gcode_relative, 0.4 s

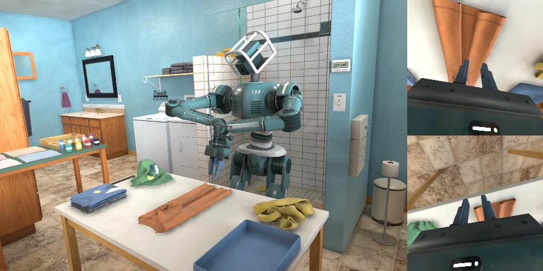R 310 -64 939, 18 6 -98, 0 100 6, 28. L 493 39 958, 30 -5 -95, 3 100 -4, 28. Base. Camera 1447 776 1382, -76 -62 -20, -63 78 -5

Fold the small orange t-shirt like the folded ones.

T1 G91 G1 X44.7 Y-3.6 Z-9.7 A2.5 B-8.0 C0.5 S28.3
T2 G91 G1 X-31.2 Y17.0 Z-18.7 A-2.4 B-5.5 C-1.5 S27.8
